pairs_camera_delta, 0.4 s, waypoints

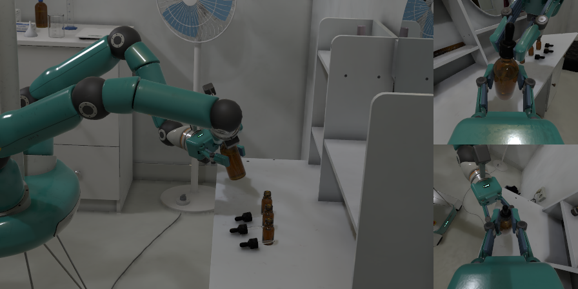R 18 -22 1759, 0 16 99, 90 -42 7, 21. L 38 27 1784, 68 25 -69, -71 46 -54, 43. Camera 685, 3 -95 -32

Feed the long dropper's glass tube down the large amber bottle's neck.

R: position x=+1 y=+2 z=+1 rotation rx=+0.5 ry=-1.3 rz=+4.0 grip=-20 | L: position x=-1 y=+0 z=+0 rotation rx=+0.0 ry=+0.1 rz=-0.2 grip=-10
